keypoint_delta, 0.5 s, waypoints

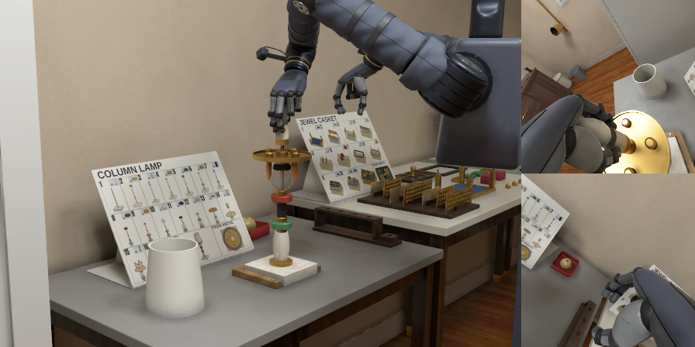R 251 172 1866, 0 100 0, -77 0 64, 44, tips 15 18 125, 24 77 126, 7 77 126, -10 40 66, -22 39 59. L 51 188 1598, 0 100 0, 37 0 93, 22, tips 15 -28 124, 24 -64 125, 6 -66 125, -10 -43 56, -22 -42 51. Base. Camera 560, 0 19 98, 100 0 0

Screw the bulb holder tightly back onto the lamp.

R500500500497500504504500498t500500500r500500500l500500500 L499507500495500487506500514t503480494i498510497m500509497r500500501l500500500 B500500500
